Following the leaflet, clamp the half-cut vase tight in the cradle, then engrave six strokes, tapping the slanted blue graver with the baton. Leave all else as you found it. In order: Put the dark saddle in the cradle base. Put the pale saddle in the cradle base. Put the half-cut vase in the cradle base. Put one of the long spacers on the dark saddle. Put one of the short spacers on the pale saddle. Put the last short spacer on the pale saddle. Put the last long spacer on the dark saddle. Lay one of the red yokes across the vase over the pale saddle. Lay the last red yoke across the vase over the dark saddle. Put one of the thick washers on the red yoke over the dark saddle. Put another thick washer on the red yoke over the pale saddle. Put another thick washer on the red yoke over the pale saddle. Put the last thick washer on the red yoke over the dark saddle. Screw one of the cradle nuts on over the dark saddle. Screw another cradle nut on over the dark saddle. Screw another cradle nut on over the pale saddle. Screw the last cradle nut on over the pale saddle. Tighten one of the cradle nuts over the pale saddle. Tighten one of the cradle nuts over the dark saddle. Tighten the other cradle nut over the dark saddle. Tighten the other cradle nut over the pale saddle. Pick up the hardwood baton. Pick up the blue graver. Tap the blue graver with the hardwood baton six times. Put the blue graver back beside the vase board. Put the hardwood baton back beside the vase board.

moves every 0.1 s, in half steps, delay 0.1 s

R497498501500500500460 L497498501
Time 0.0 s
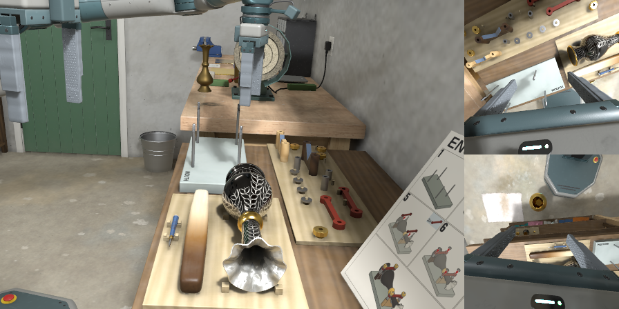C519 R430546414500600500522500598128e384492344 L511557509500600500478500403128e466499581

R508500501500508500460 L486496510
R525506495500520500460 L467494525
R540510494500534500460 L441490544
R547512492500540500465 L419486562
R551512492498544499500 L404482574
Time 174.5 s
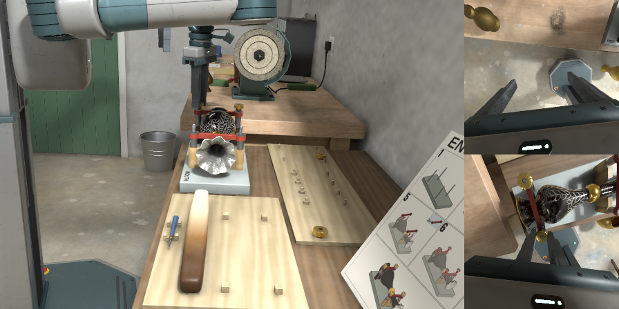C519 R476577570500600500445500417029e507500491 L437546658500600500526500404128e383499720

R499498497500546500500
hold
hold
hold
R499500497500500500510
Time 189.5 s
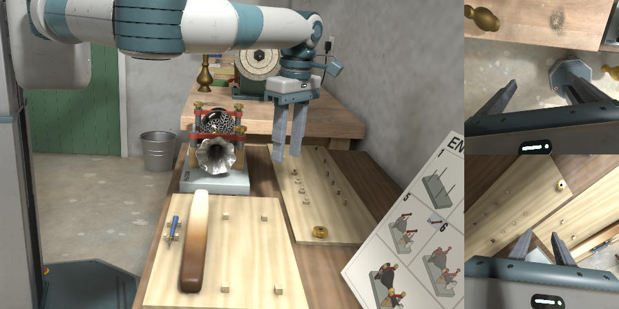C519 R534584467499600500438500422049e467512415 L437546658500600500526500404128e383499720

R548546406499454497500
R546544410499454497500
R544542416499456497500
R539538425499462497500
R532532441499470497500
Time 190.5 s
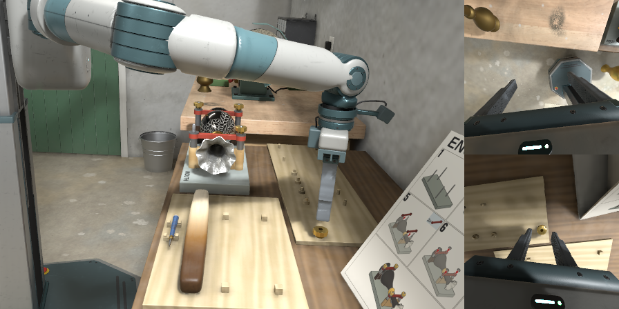C519 R547598442500600500476500403049e467516415 L437546657500600500526500404128e383499720

hold
hold
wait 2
R499496504
hold
hold
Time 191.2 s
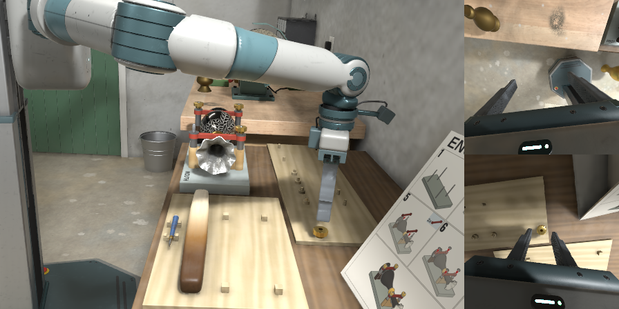C519 R548597442500600500476500403049e468516416 L437546657500600500526500404128e383499720

hold
hold
R496514499500500500492
R494530498
R494548498
R496552501
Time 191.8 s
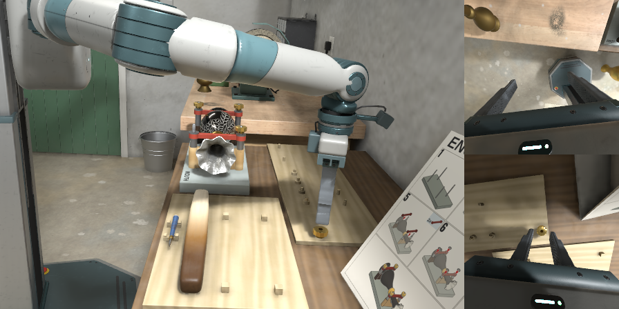C519 R547602442500600500476500403041e468517416 L437546658500600500526500404128e383499720

R496548501
R497534501
R498518499
R500506500
hold
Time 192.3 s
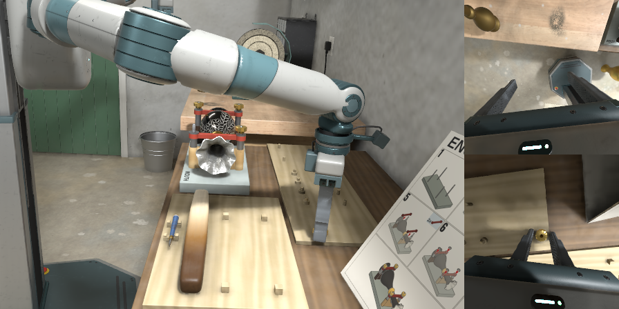C519 R547609442500600500476500403041e469520417 L437546657500600500526500404128e383499720

R497498501500500500460
hold
hold
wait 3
R499476502
R497456501
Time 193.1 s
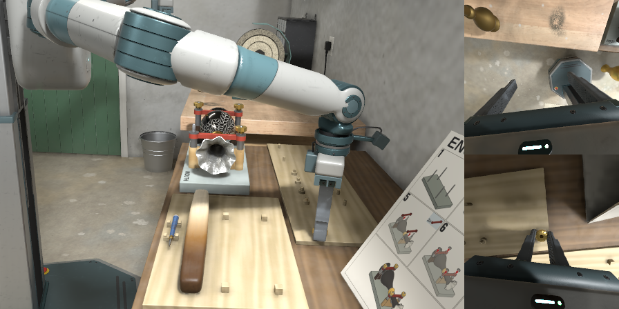C519 R547609442499600500476500403029e469519417 L437546657500600500526500404128e383499720

R493440508499494497500e492476491
R485440514500486500500e492476493
R475448524500472500500
R469456532500462500500
R463466536500456500500
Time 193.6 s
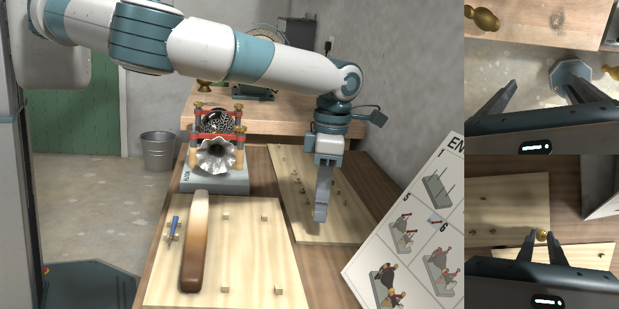C519 R544598445500600500490500401029e466515414 L437546657500600500526500404128e383498720

R462468540500454500500
R460468539499452502500
R459468541499452502500
R459468541502452501500
R459468541502452501500
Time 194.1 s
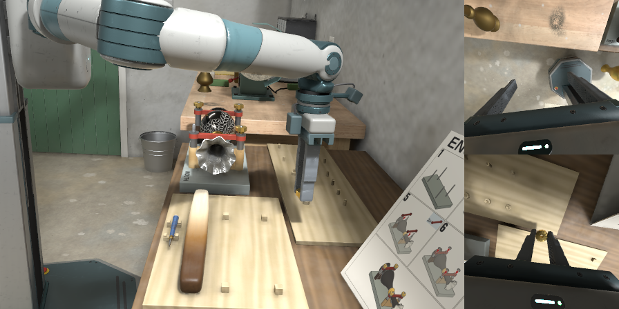C519 R537592453500600499522499402029e462514412 L437546658500600500526500404128e383498720

R459470541502452501500
R459470541499452502500
R459470541499452502500
R461468542500452500500
R462468540502452501500
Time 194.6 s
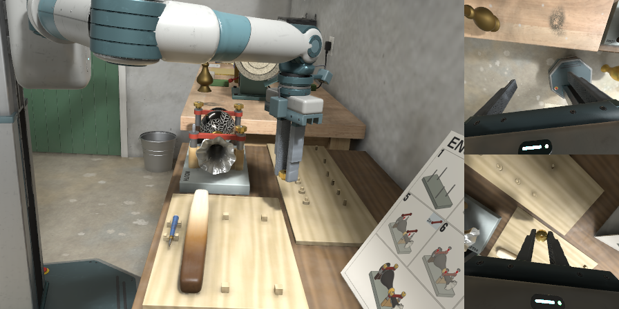C519 R528586462500600500555500416029e461512410 L437546658500600500526500404128e383498720

R460468539502452501500
R460470539499454502500
R459470541500454500500e505486504 Le500500500
R461470542500452500500
R459468541500452500500
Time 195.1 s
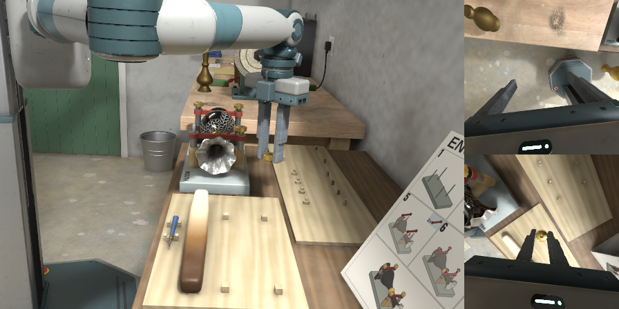C519 R519579472501600500583499444029e460510410 L437546658500600500526500404128e383498720

R459468541499452502500
R460470539499452502500
R459472541501452503500
R459472541502452501500
R459474541500452500500
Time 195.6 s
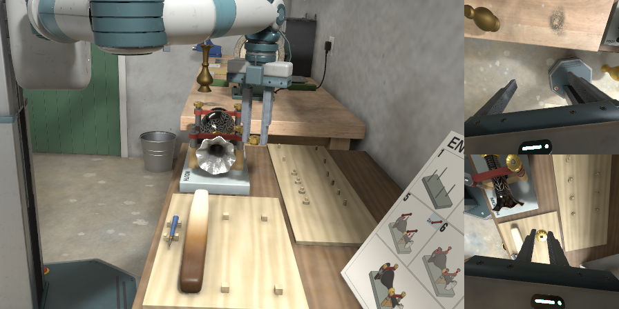C519 R512573480500600500596500474029e462509411 L437546658500600500526500404128e383498720

R458478543500452500500
R457484543500452500500
R457486543500454500500
R456490544500454500500
R456494544499452502500e523488518
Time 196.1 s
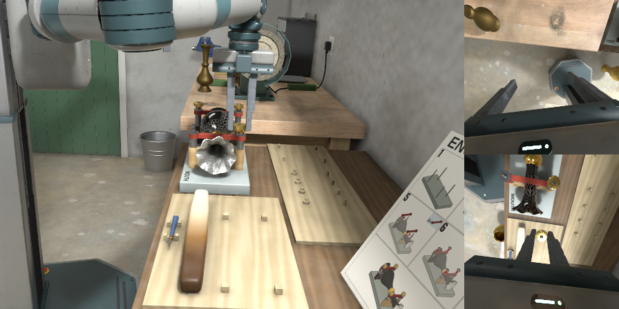C519 R502569490501600500599499513029e465508414 L437546658500600500526500404128e383498720

R456496544501452503500e525492521
R456498544501452503500e525490521
R453498546502452501500e527492526
R453498546500452500500e531494527
R455498546500452500500
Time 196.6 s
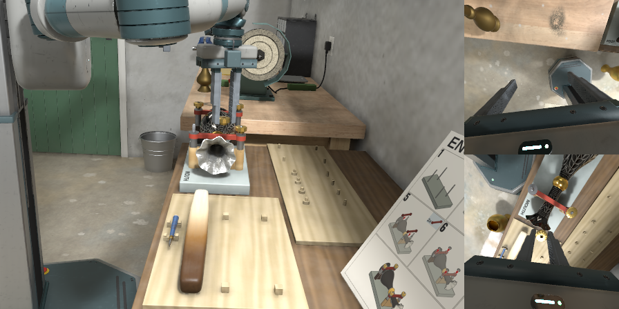C519 R493569500500600500588500547029e470506418 L437546658500600500526500404128e383498720

R455498546500452500500
R456498544502452501500
R456498544502452501500
R454498544500452500500
R454500544500454500500
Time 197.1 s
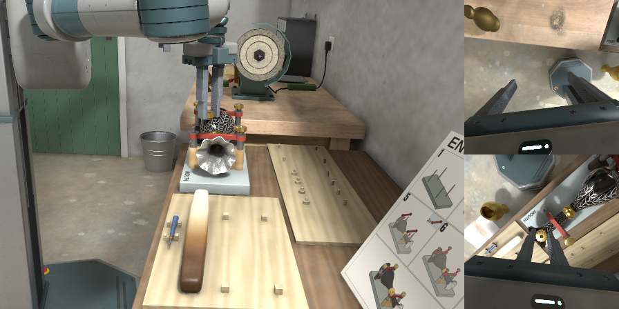C519 R484569510500600500566500575029e478505425 L437546658500600500526500404128e383498720

R457504543499454502500
R462508538499458502500
R472516527499470502500e527502528
R483522513
R492518504502496501500
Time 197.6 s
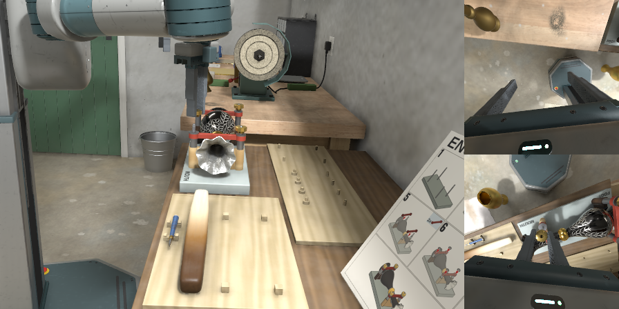C519 R477571517500600499544501590029e485505433 L437546658500600500526500404128e383498720

hold
hold
R498498499
hold
hold
hold
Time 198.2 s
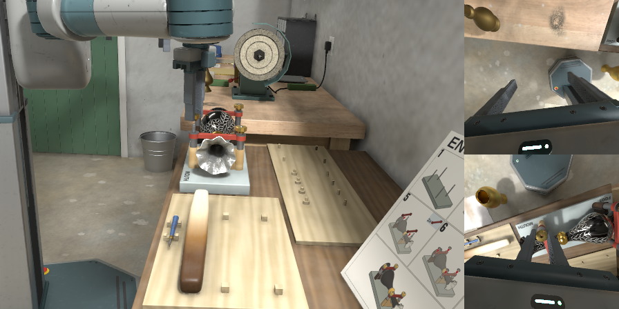C519 R477573517500600500543500590029e485506433 L437546658500600500526500404128e383498720

hold
R499500497
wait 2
R499504497
R499510497
R499514497
R499514497
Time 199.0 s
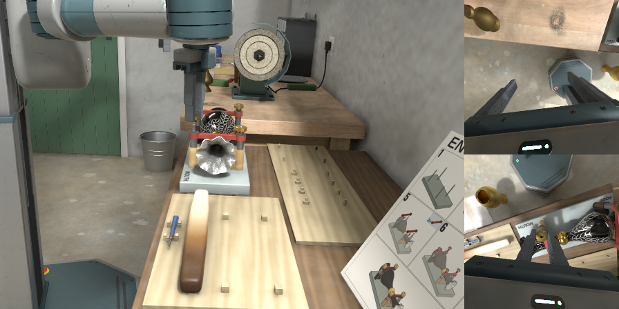C519 R477574517499600500543500590029e484507432 L437546658500600500526500404128e383498720

R498514499
R498518499
R496522499
R496522499
hold
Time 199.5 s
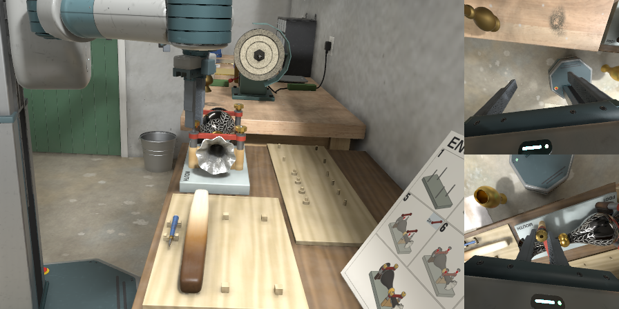C519 R477579517500600500543500590029e484510432 L437546658500600500526500404128e383498720

R499506497
R497502497
hold
hold
hold
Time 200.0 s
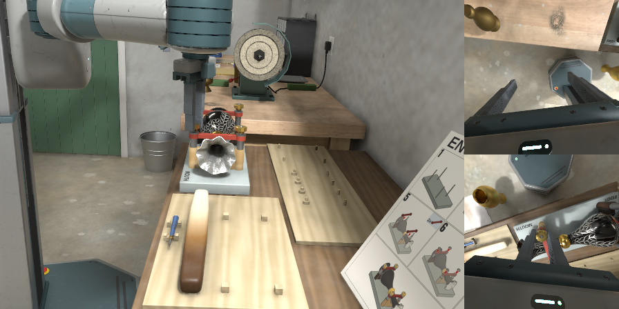C519 R477580517500600500543500590029e484510432 L437546658500600500526500404128e383498720

hold
hold
R497502497500542500500 L513500481500496500460
R497500497500586500500e501500504 L528502461500492500460
R499500497500618500500 L549506434500486500460
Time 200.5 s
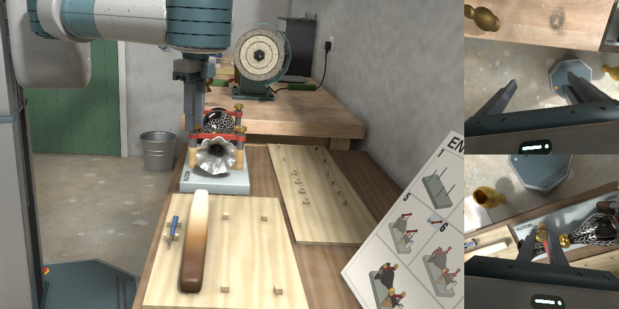C519 R477580517500600500561500579029e484510432 L439546655500600500528500404096e387497719

R497500497500628500500e501496503 L564508414500482500460
R497500497500630500500 L574508402500480500460
R497500497500630500500 L578508397501478498488
R497500497500628500500e501500503 L579510395501478498500
R497500497500628500500 L579510395499478497500
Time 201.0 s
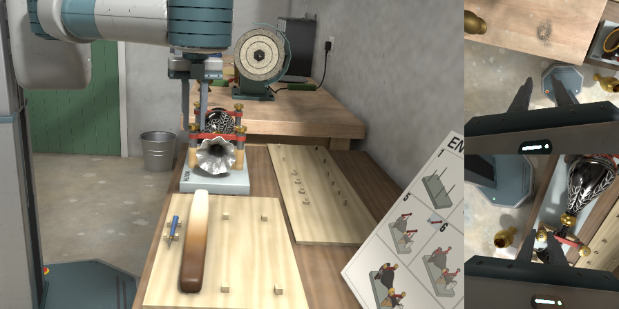C519 R477580517500600500600500496029e485510433 L454548636499600501542501409046e415492709

R497500497500630500500 L579510395499478497500
R497500497500630500500 L578510397498478499500
R497500497500630500500 L580510398499478497500
R497500497500630500500 L580510398499478497500
R497500497500630500500 L578510397499478497500
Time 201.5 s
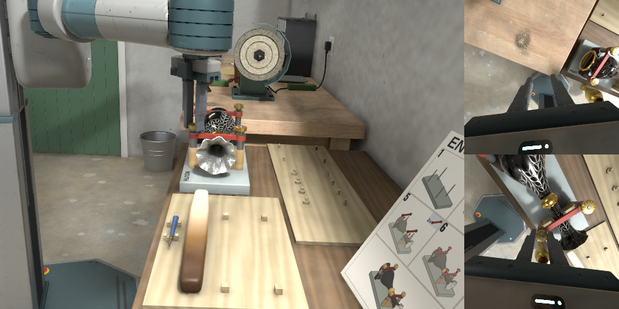C519 R477580517500600500554500416029e485511433 L472551614499600500557501418046e440490691

R497500497500630500500 L578512397501478498500
R497500497500628500500 L578516397501476498500
R497500497500628500500e499484497 L577522399499476497500e555506436
R497500497500630500500 L576534403499476497500e568520402
R497500497500630500500 L575544407499478497500e564528401
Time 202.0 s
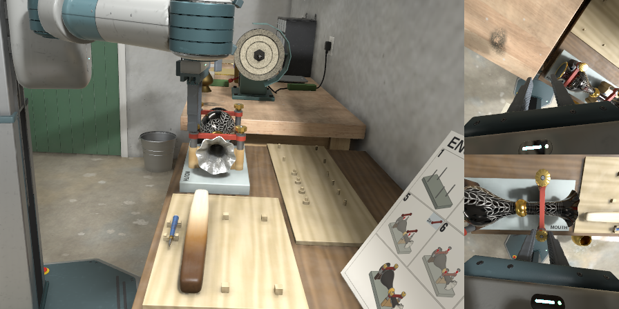C519 R477580517500600500461500408029e485510433 L489556592500600500570500429046e457490670

R497500497500630500500 L572552410501478498500e558532405
R497500497500622500500 L567558417501480498500
R497500497500586500500 L557554428499482497500
R497500497500546500500 L547546440499484497500
L535536457499488497500
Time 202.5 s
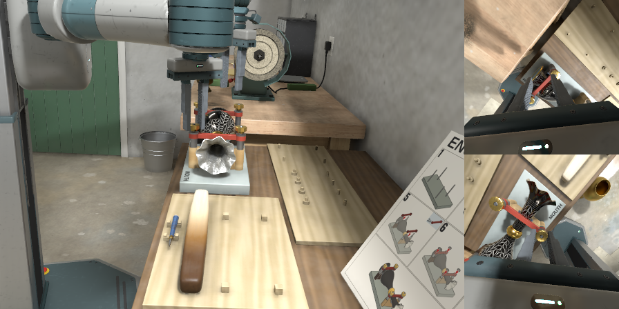C519 R477580517500600501410500457029e484510432 L502566575499600501579501439046e468497651

L525524470499492497500
L514512483
hold
hold
hold
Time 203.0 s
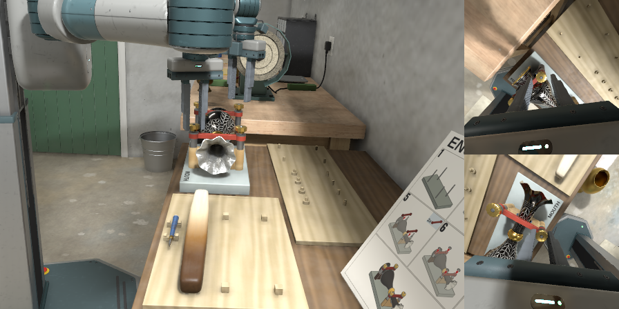C519 R477580517500600501408500461029e484510432 L506571570500600500582500443046e470500646

hold
hold
L497498503
hold
L497498503
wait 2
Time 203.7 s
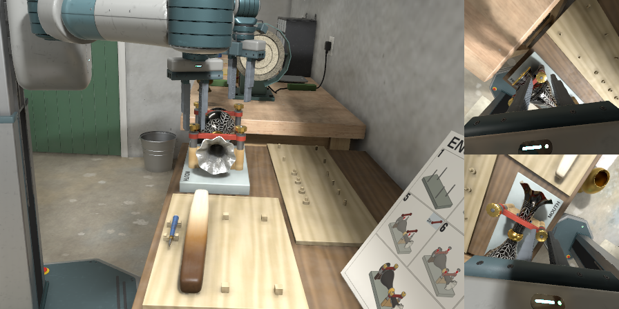C519 R477580517500600501408501461029e484510432 L506571570500600500582500443046e470500647

R497500497498500499510 L497514503500500500494
R497500497498500499508 L497528503
L497538503
R499498502500492500500 L497532503500494500500
R499498504500454500500 L497522503500462500500
R497498503500410500500 L497510501501428498500e501500496
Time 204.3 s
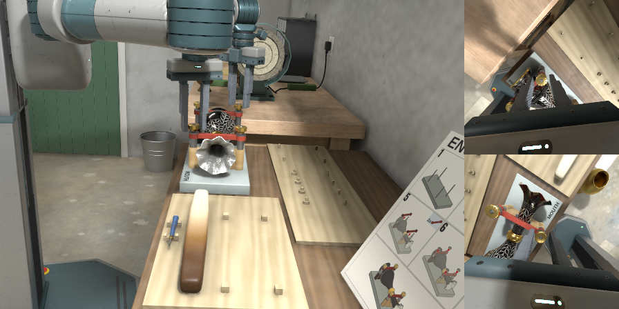C519 R477580516500600500411500454037e484510432 L506577570499600500585501448040e470504647

R497498501498378499500 L497502501501404498500e502494494
R497498501498366499500 L497498501501402498497
R497498501500362500500e500498500 L497498501500428500500
R497498501500362500500
R497498501500362500500
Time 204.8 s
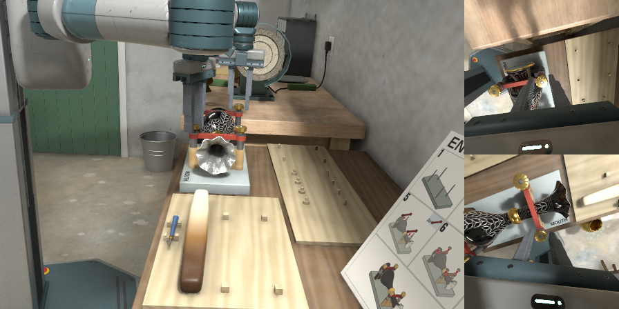C519 R477580517500600500487500401037e485510433 L506577570500600501600500503037e470502647

R497498501500362500500e500498500
R497498501500362500500
R497498501500362500500
R497498501501362498500
R497498501500362500500e499502496
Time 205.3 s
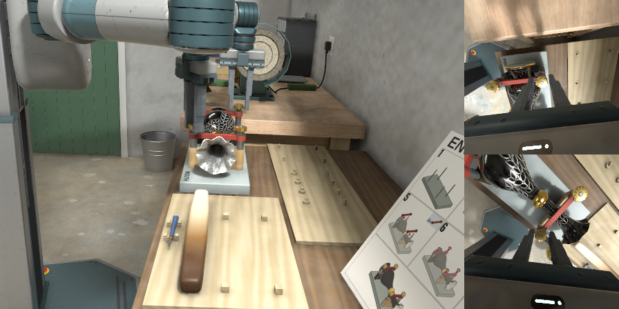C519 R477580517500600500571500430037e485510433 L506577570500600501600500504037e470503647

R497498501500362500500
R497498501500362500500e499496497
R497498501500362500500
R497498501500362500500
R497498501500362500500e500502500
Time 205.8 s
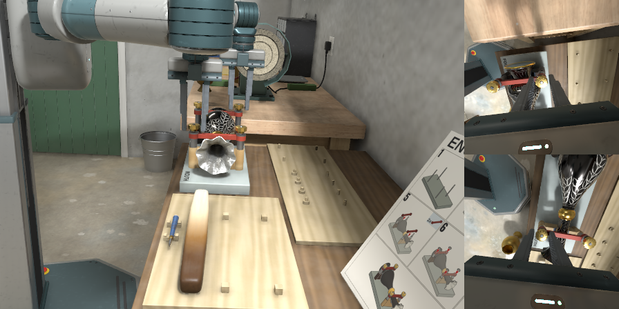C519 R477580517500600500597500526037e485510433 L506577570500600501600500504037e470503647

R497498501500360500500
R497498501500360500500e500498500
R497498501500362500500
R497498501500362500500
R497498501501362498500e501498503 Le499502497
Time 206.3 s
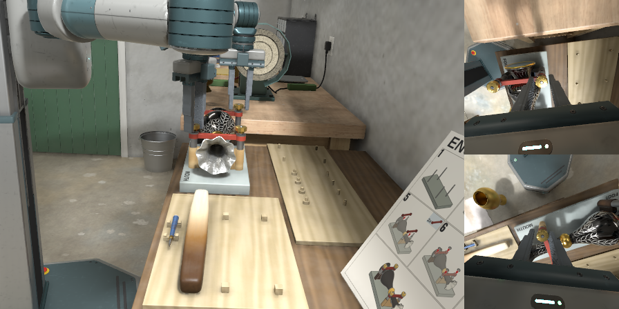C519 R477580517500600500527500596037e484510432 L506577570500600501600500504037e470502647

R497498501501362498500
R497498501501362498500
R497496501498362499500e503496503
R497498501498362499500
R497498501498362499500 L497498501
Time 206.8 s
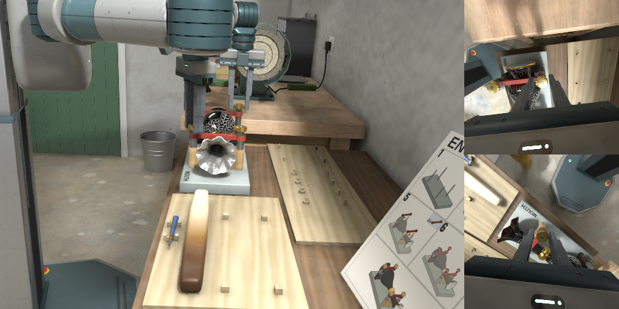C519 R477580517500600500424500565037e485510433 L506577570500600501600500504037e470502647

R497500501500370500500
R497498501500408500500
R497498501500452500500
hold
hold
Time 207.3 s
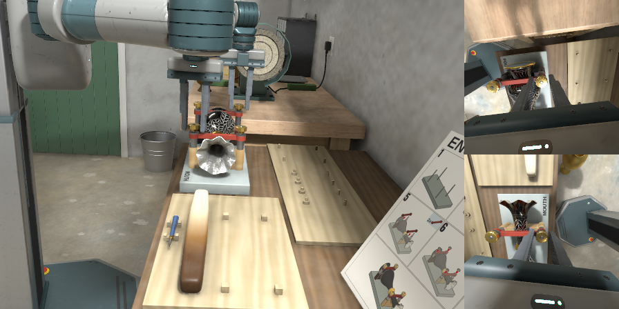C519 R477580517500600500400500510037e485511433 L506577570500600501600500504037e470502647

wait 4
R497498503
Re501492503
hold
hold
hold
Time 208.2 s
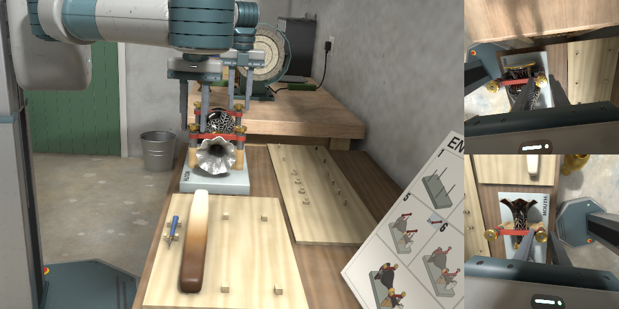C519 R477580517500600500400500510037e485509433 L506577570500600500600500504037e470502647

hold
R497498501500500500463 L497498501500500500464
hold
hold
hold
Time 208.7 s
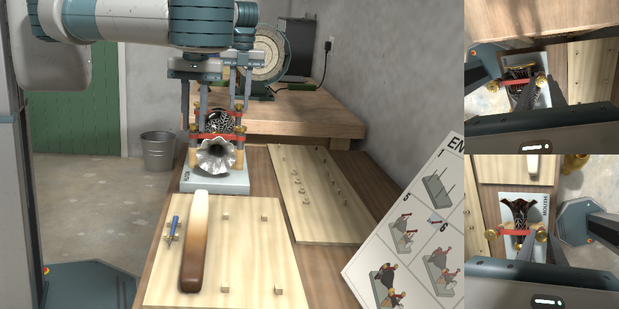C519 R477580517500600500400500510029e485509433 L506577570500600501600500504029e470502647

R497498501501506498500 L497498501500506500500
R497498501500544500500 L497498501500544500500
R497498501500590500500 L497498501500590500500
R497498501500622500500e500502500 L497498501500622500500
R497498501500634500500 L497498501500634500500
R497498501500638500500e501498504 L497498501500636500500
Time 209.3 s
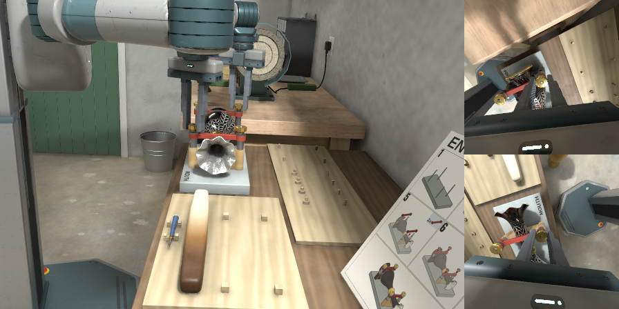C519 R477580517500600500418500558029e485510433 L506577570500600501589500454029e470504647

R497498501500638500500 L497498501499638502500
R497498501500638500500e500498500 L497498501499638502500e501508498
R498498499500638500500 L497498501500638500500
R498498499500638500500 L497498503500638500500
R498498499500638500500e499496502 L497498503500638500500
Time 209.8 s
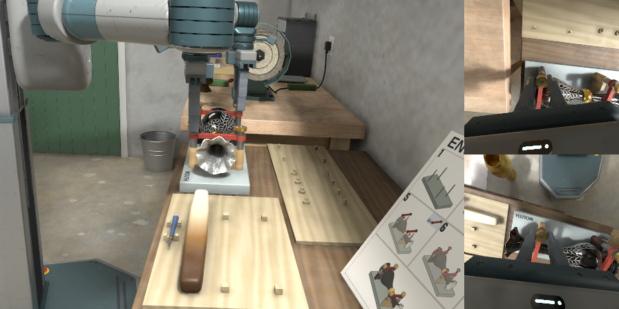C519 R477580517500600500507500600029e485510433 L506577570500600500507500400029e470506647

R498498499500640500500 L497498503500638500500e499506502
R498498499500640500500 L497498503500638500500
R499498497500638500500 L497498503500638500500
R499498497500638500500 L497498503500638500500
R497498497500638500500e499500497 L497498503502638501500e501510496
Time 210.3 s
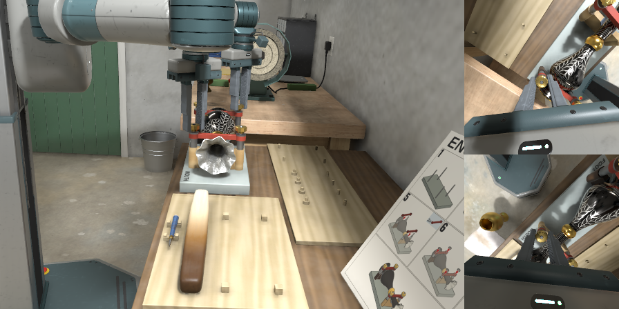C519 R477580517500600501589500545029e485510433 L506577570500600500418500443029e470508648

R497498497498640499500 L497498503502638501500
R497498497497638501500 L497498503502638501500e501502498
R497498497499638502500 L497498503500638500500
R495498496499638502500e498496499 L497498503500640500500
R495498496499638502500 L497498503502640501500
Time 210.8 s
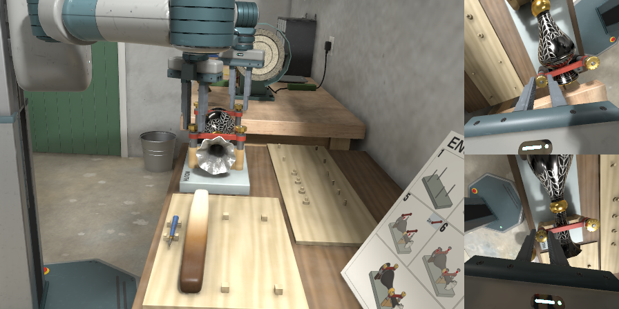C519 R477580517500600501584500446029e485510433 L506577570500600500409500541029e470509648

R494498498499638502500 L497498503502638501500
R494498498499638502500 L499498504502638501500e501504498
R494498498499640502500 L499498504500638500500
R494498498499640502500e500500500 L499498504500638500500
R494498500499638502500 L499498504500638500500
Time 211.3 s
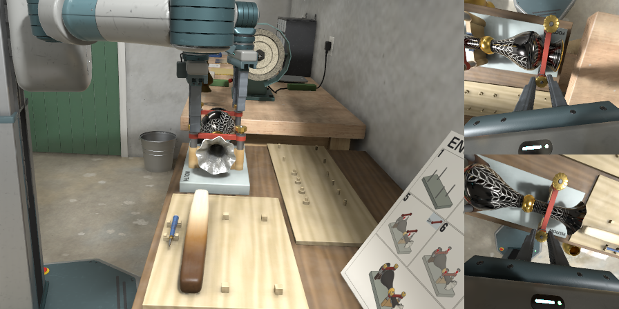C519 R477580517501600500496500400029e485510433 L506578570500600500489500599029e470510648

R494498500499638502500e500494500 L499498502500638500500
R494498500499638502500 L497498501500638500500e501502496
R494498500499630502500 L497498501500630500500
R494498500500592500500 L497498501500592500500
R496498501500548500500 L497498501500548500500
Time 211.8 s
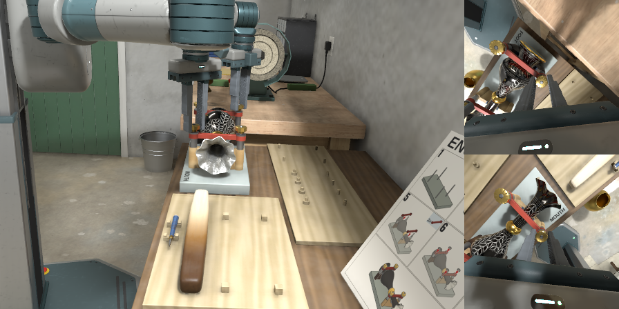C519 R477580517500600500411500454029e485509433 L506578570500600500581500558029e470510648

hold
hold
hold
hold
R496498501500500500510 L497498501500500500510
R496498501500500500508 L497498501500500500508
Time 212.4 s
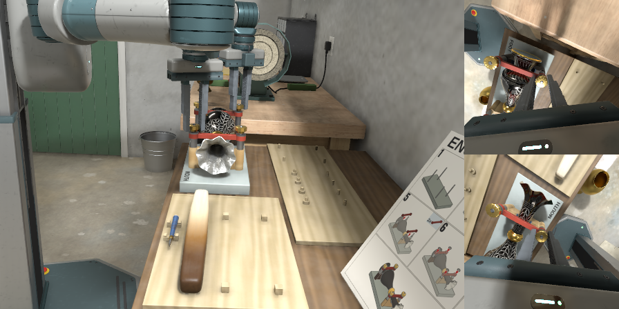C519 R477580517500600500408500461029e485509433 L506578570500600500585500552029e470510648

hold
hold
hold
hold
R497498501500476500500 L497498501500476500500
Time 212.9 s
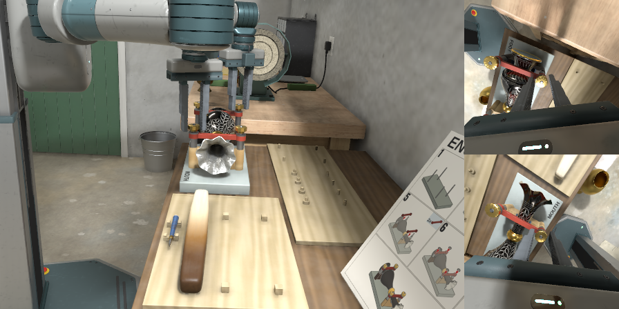C519 R477580517500600500408500461037e485509433 L506578570500600500585500552037e470510648

R497498501500432500500 L497498501501432498500
R497498501500392500500 L497498501501392498500e501496496
R497498501500370500500 L497498501500372500500
R497498501500364500500e500502500 L497498501500364500500
R497498501500362500500 L497500501500362500500
